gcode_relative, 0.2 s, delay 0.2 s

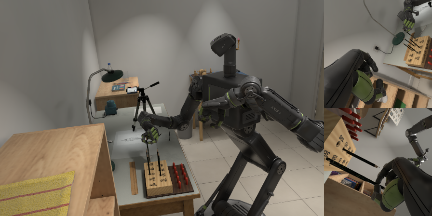R 469 -143 193, 77 59 -24, -61 79 -1, 0, tips 18 36 106, 20 52 108, 7 45 63, -10 43 56, -22 41 51. L 391 274 417, 34 -12 -93, -41 88 -26, 10, tips 18 -29 106, 18 -64 108, 7 -44 74, -10 -40 66, -21 -39 60. Base. Camera 952 1002 837, -43 -83 -34, -87 48 -8

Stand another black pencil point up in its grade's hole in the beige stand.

T1 G91 G1 X4.6 Y0.3 Z0.9 A0.0 B0.0 C0.0 S0.6
T2 G91 G1 X0.0 Y0.0 Z0.0 A0.0 B0.0 C0.0 S9.8
